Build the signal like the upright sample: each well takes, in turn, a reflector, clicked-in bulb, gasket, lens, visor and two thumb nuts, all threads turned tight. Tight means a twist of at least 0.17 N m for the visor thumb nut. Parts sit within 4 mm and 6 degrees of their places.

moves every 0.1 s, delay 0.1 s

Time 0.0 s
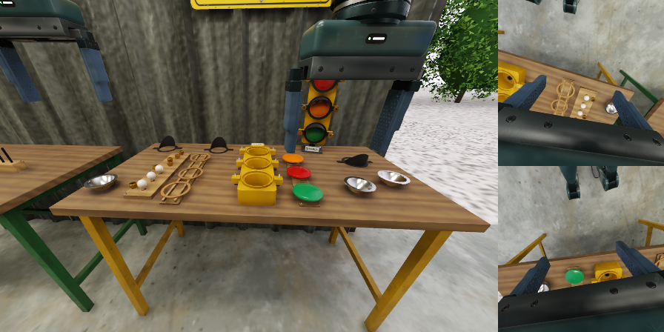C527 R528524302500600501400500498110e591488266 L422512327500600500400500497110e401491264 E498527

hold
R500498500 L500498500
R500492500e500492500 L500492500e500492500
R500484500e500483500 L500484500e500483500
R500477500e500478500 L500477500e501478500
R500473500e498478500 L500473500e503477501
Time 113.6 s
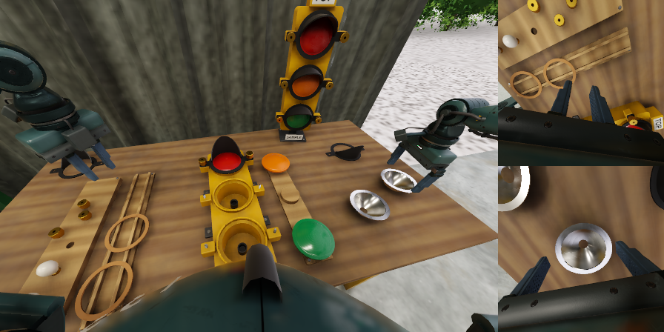C544 R623603339500600500502500600110e624532266 L411575317500600501538500592030e368539261 E503544

L457501480500482500500
L462503482499484500500
L472505487499488500500
L483505493500493501500
L493502497500497501500
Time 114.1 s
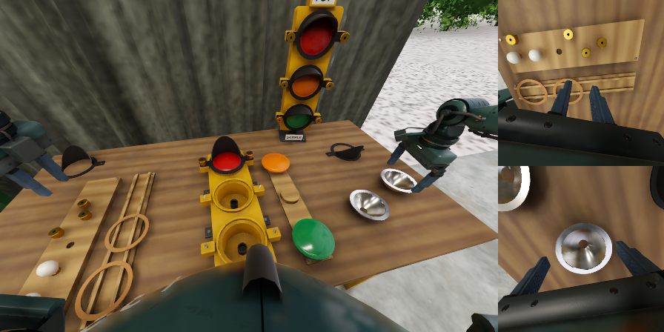C544 R623603339500600500502500600110e624532266 L391576308500600500511500599030e364542242 E503544

hold
L500500500
hold
R502502501
R505506503
R505510503
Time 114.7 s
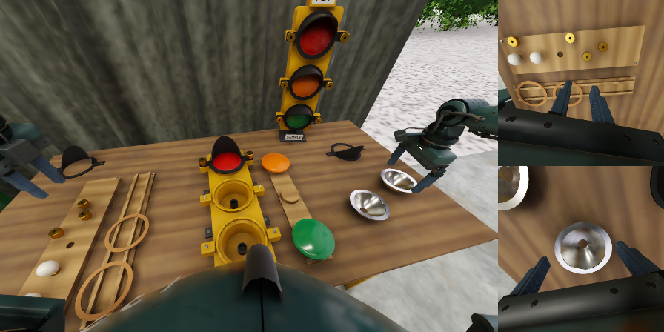C544 R624603339500600500502500600110e623532266 L390577308499600500510500600030e364542240 E503544

R503514502
R501513501
R500507500
hold
hold
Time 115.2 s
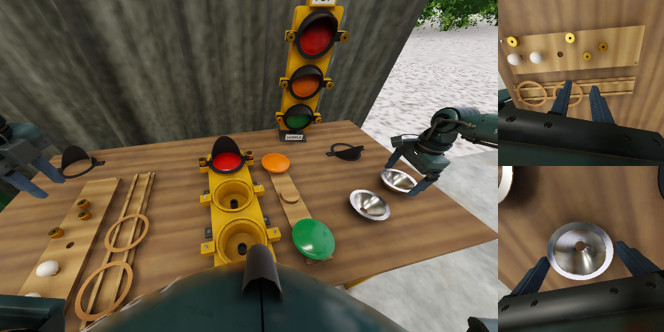C544 R625609340500600500502500600110e623534268 L390577308499600500510500600030e364542240 E503544

hold
R500500500500500500497
hold
hold
R500500500500500500497
hold
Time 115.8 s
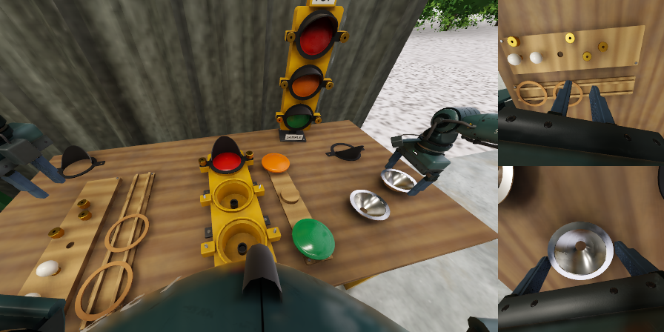C544 R625608340500600500502500600104e623534268 L390577308499600500510500600030e364542240 E503544

R500500500500500500497
hold
hold
R500500500500500500497
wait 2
R500489500
R497479500
R482473498
R465474495
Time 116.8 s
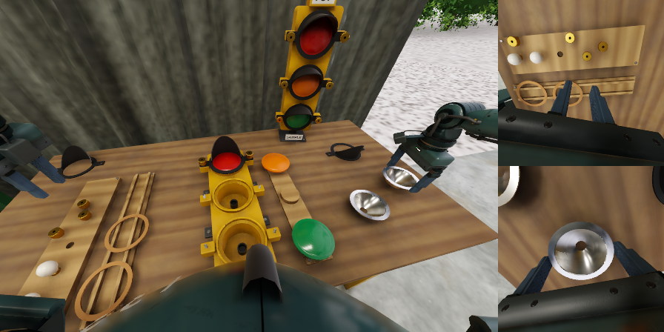C544 R624604340500600500502500600103e623533267 L390577308499600500510500600030e364542240 E503544

R454478493
R451483492
R450486492
R449488493
R448489493e491489511
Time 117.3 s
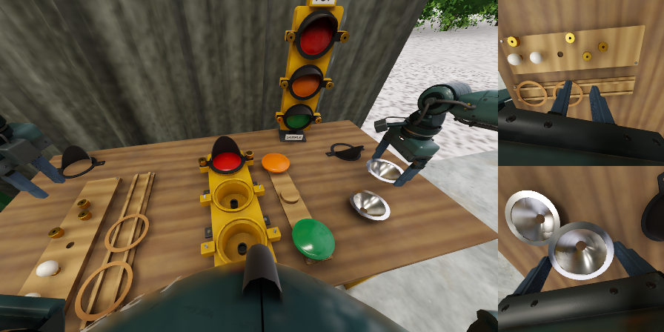C544 R601593337500600500502500600103e623528266 L390577308499600500510500600030e364542240 E503544

R447489492e488487514
R449490492e486488516
R448491492e484489518
R448492492e482489519
R447492492e478488521
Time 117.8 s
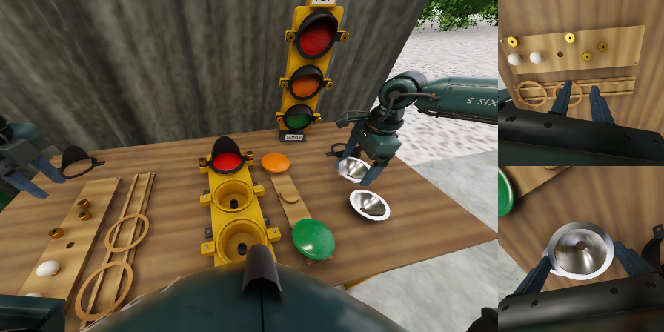C544 R573588333501600500502500600103e616522273 L390577308499600500510500600030e364542240 E503544

R448493493
R448493492
R448494492
R447495492
R447496492e464490521
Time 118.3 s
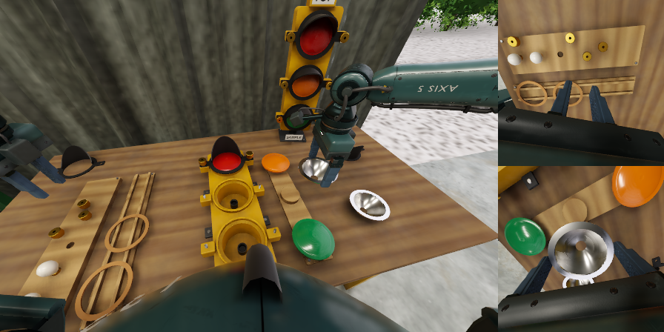C544 R544584329501600501502499600103e603516285 L390577308499600500510500600030e364542240 E503544

R447496492e462490519
R448497492e460493518
R449499493e459496517
R448501493e457498515
R447504492e454501514
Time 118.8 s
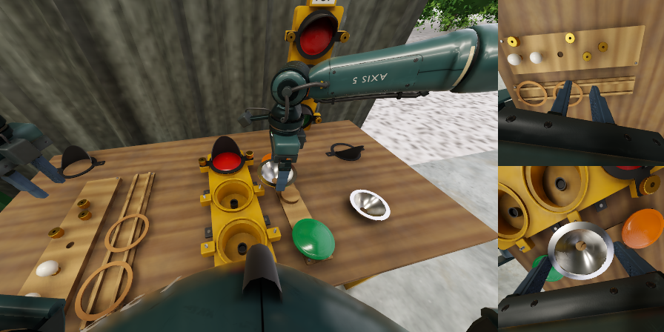C544 R516582325501600501502499600103e582512296 L390577308499600500510500600030e364542240 E503544

R449508492e456504511
R454512493e458507509
R467517495e469509507
R480518497
R491512498
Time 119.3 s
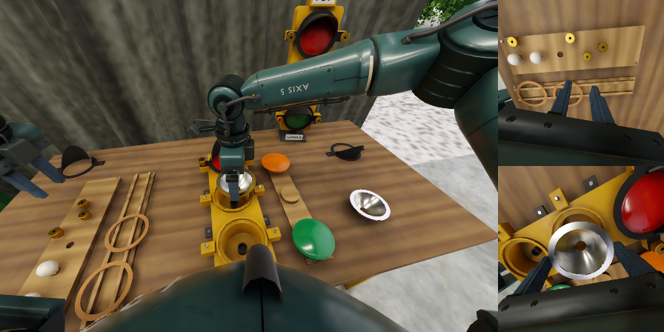C544 R490588322501600500502500600103e560515302 L390577308499600500510500600030e364542240 E503544

R498504500
hold
hold
hold
R502509500
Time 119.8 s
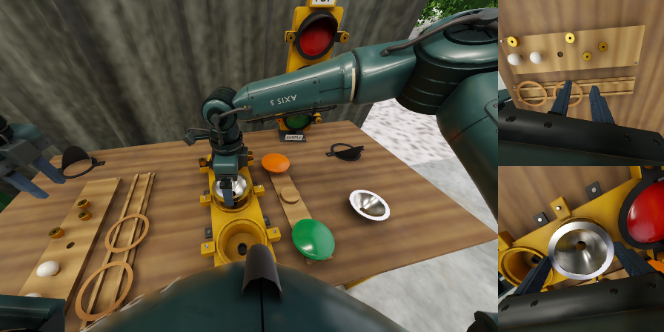C544 R488591322500600501502499600103e557517303 L390577308499600500510500599030e364542240 E503544

R503518501499500500500
R502518501
R501513500
R500507499
R500503499500500500507
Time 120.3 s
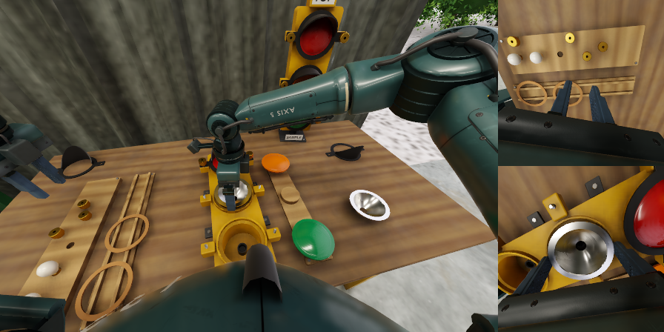C544 R489598322500600500502500600103e557520304 L390577308499600500510500600030e364542240 E503544

hold
hold
hold
hold
hold
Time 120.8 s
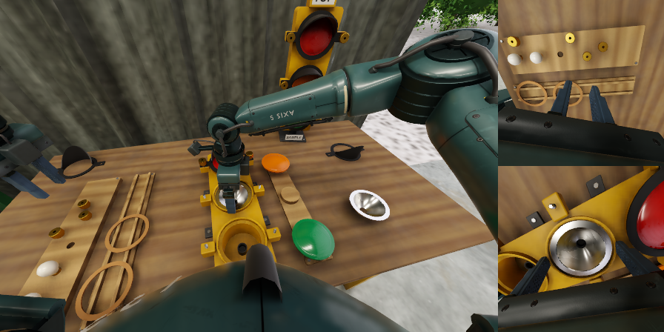C544 R489599322500600500502500600110e557521304 L390577308499600500510500600030e364542240 E503544

R500490501 L500505493500502500516
R503480500 L499510485500505500500e499505483
R518475496e505494498 L498517475500508500500e501508471
R535477492e536481490 L497522467500511499500e503508461
R547480490e547479486 L497526462500512499500e506507454
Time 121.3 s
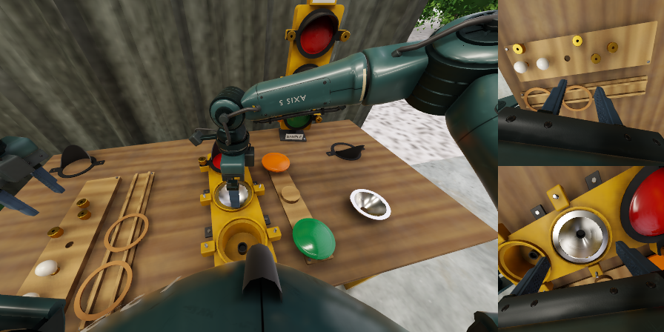C544 R494590321501600500502500600110e561517303 L390582300499600500519500598046e364543233 E503544

R550486489 L498527461500513500500e509506452
R551490490 L498529463500512500500
R551491490 L498528467500511500500
R552491489 L498523474500508500500
R552492488 L498516484500505500500
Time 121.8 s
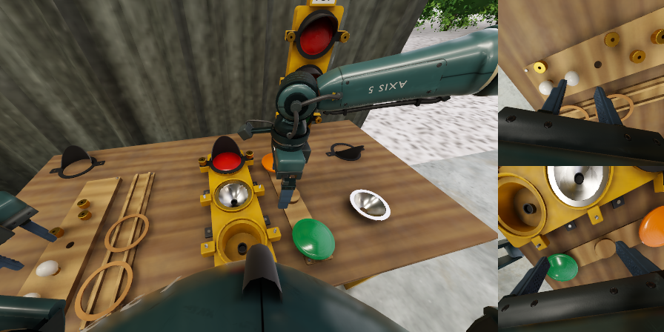C544 R521583315500600500502500600110e587511293 L388597280500600500540500592046e369546209 E503544

R552493489e545502468 L499509493
R552493490e543504465
R552493490e541508462
R552494489e539513460
R552495489e536516458 Le500504501
